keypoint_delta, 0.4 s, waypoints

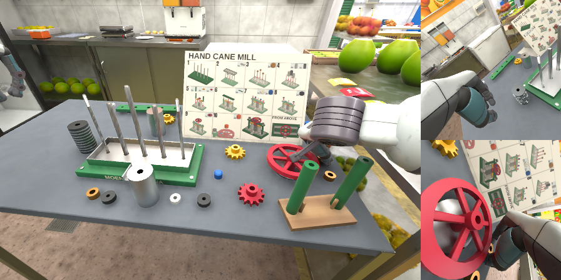R 345 377 436, 58 81 5, -9 1 100, 13, tips 21 35 153, 23 82 155, 9 54 93. L -534 184 467, -1 100 0, -38 0 -92, 12, tips 21 -41 153, 30 -74 154, 6 -74 154. Base. Head 7 36. Camera 398, 0 59 81, 100 0 0

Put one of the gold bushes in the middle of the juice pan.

R501499501497502511499502485t501511497i502488497m500499496 L500499499498500496501500505t500499499i500499500m500500500 B500500500 E501500
